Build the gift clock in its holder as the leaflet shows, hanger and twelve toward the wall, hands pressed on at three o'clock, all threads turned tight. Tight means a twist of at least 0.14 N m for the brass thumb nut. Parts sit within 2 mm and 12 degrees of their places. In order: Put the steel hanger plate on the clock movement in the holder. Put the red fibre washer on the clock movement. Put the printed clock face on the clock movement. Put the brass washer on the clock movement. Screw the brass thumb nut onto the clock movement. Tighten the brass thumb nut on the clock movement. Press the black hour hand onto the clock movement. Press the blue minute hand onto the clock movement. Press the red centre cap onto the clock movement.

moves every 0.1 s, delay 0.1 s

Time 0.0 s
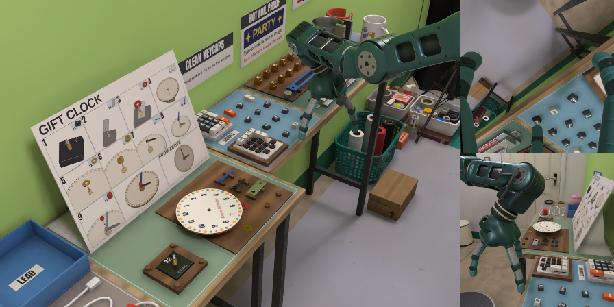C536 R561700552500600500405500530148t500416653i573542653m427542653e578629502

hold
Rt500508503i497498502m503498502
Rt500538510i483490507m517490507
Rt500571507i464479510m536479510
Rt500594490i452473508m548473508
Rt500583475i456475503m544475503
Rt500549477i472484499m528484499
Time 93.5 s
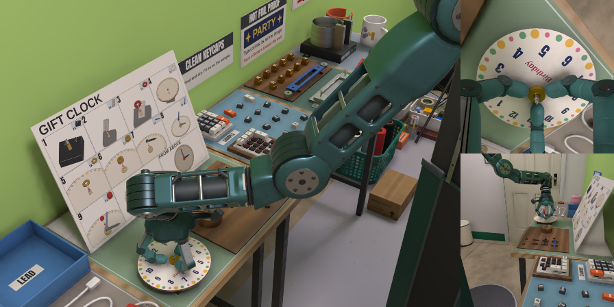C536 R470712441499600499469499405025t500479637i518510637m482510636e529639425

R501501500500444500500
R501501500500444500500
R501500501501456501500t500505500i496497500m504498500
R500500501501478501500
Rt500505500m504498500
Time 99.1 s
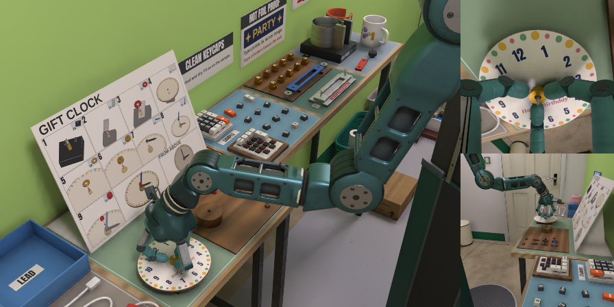C536 R470712441500600500600500501023t500480636i516509636m482510636e552650429

hold
hold
R500497500
R501492501
R502488503500499500500
R504486507500497500500t500502500i498499500m502499500
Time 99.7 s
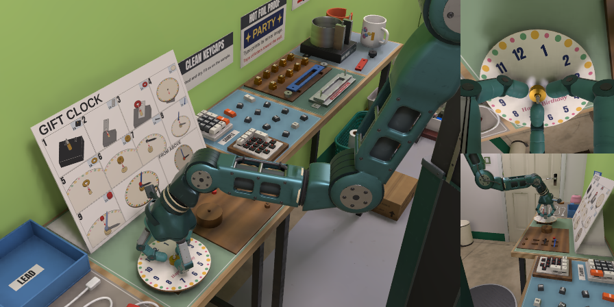C536 R470710441500600500600500501026t500479636i518511636m481511636e553650429

R509489519500492500500t500502499i497498499m502499499
R516493531500487500500t500507497i492495495m508495495
R520497540500484500500t500501499i498499499m501499499
R522499543500482500500t500505498i494496496m507496496
R522501544500481500500t500497502i503502503m497502503
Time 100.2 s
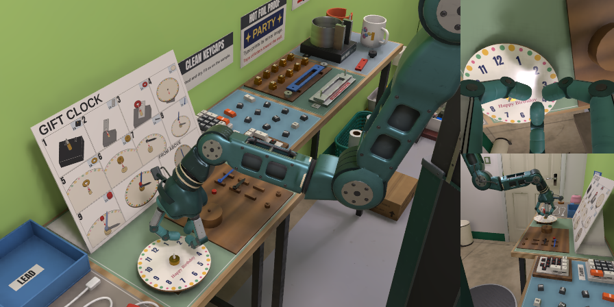C536 R476705453499600500598501518014t500484634i513507634m486508633e556651433

R522501544501480500500t500498502
R522500545501480499500
R522500545500481499500
R522501545500481500500
R523501545501481500500
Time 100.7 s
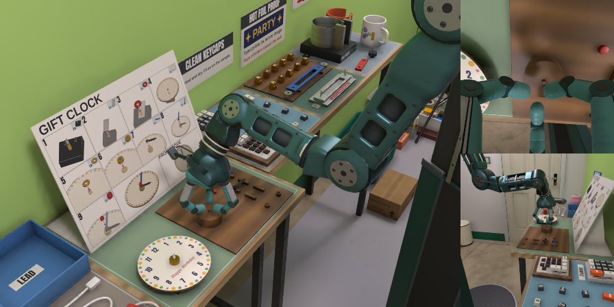C536 R489706477500600500586500552020t500482636i516509636m484509636e554649443

R522500543501482499500
R520500540500483499500
R516500532500486500500
R511500523501490500500
R507500513501494499500
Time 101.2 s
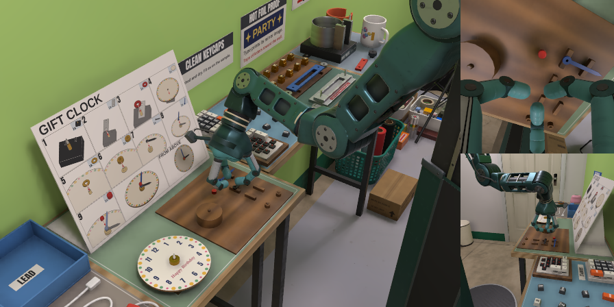C536 R500706498499600499565501576020t500481636i516509636m484509636e551643459

R504500508500497499500
R502500503500498500500
R500500502
R500500501
hold
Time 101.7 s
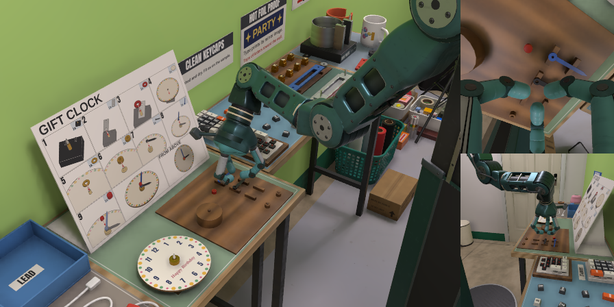C536 R502706502500600500560500580020t500481636i516509636m484509636e550641463

hold
hold
R500507499
R500514498
R500517498500501500500
